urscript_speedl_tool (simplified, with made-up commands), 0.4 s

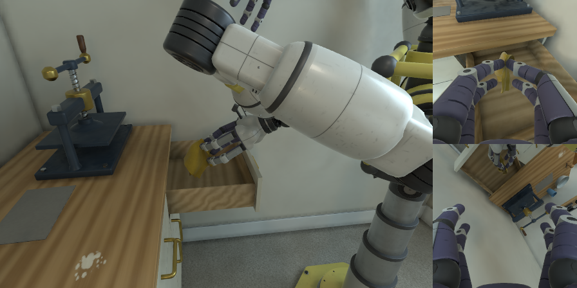R 87 -10 1030, -56 82 -9, -41 -37 -84, 202, tips 29 -117 235, 29 116 235, -29 116 235, -29 -116 235. L -32 482 880, -83 53 16, 19 0 98, 1, tips 29 14 235, 29 -12 236, -29 -34 235, -29 34 235. Camera 1350, -1 46 89, 100 1 0

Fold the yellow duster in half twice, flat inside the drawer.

right: speedl(in_tool([0.000, 0.000, 0.000, 0.00, 0.00, 0.00]), a=5)
right: rq_move(0)
right: set_thumb([0.000, 0.000, 0.000])
right: set_index([0.000, 0.000, 0.000])
right: set_middle([0.000, 0.000, 0.000])
right: set_ring([0.000, 0.000, 0.000])
left: speedl(in_tool([0.000, 0.000, 0.001, 0.00, -0.13, 0.00]), a=5)
left: rq_move(255)
left: set_thumb([0.000, 0.000, 0.000])
left: set_index([0.000, 0.000, 0.000])
left: set_middle([0.000, 0.000, 0.000])
left: set_ring([0.000, 0.000, 0.000])
